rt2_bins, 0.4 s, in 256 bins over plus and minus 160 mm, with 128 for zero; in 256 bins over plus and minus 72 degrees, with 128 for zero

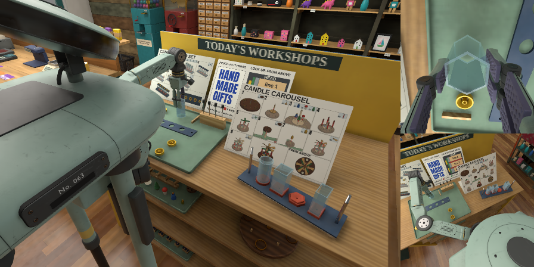R 807 195 95, 0 0 -100, -100 -4 0, 47. Base. Camera -120 -442 652, 72 40 -56, 48 -88 -2

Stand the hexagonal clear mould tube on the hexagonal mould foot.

0 108 84 165 129 128 125 176 128 128 128
